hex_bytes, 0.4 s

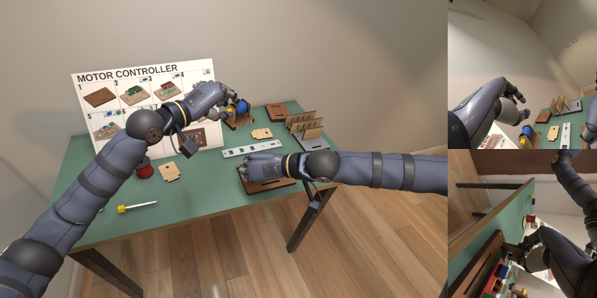R 75 496 407, -25 63 74, -95 -2 -31, 1, tips 15 38 124, 24 53 126, 6 53 125, -10 43 56, -22 42 51. L 22 317 452, 58 65 50, -49 76 -42, 5, tips 15 -32 124, 15 -62 126, 6 -44 74, -10 -40 66, -21 -39 60. Base. Head -14 46. Camera 559, 0 71 70, 100 0 0

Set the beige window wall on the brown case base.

812804804800800800FFF800800800800800800800800800800800800800800800800800800800800800F15800800800800800800800800800800800800800800800800800800800800
